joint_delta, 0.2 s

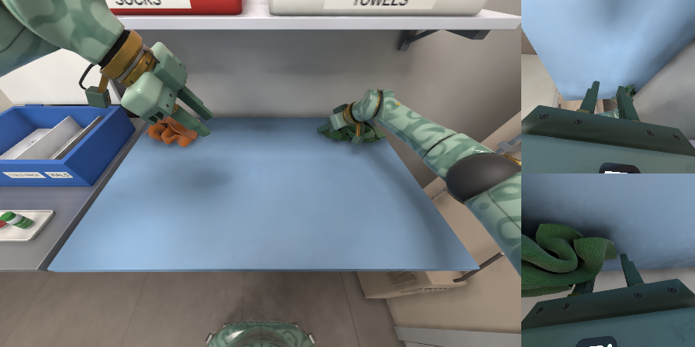R joints 86 31 -68 50 -114 58 -33, 783 -255 821, 56 32 -76, -50 87 0, 44. L joints 112 49 -73 115 -103 89 -51, 503 111 1033, 21 -50 -84, 97 0 24, 32. Torso joints 201. Base. Head 0 50. Camera 207 0 1229, 64 0 -77, 0 -100 0

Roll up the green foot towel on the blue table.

R499501500503499499502500 B500500500
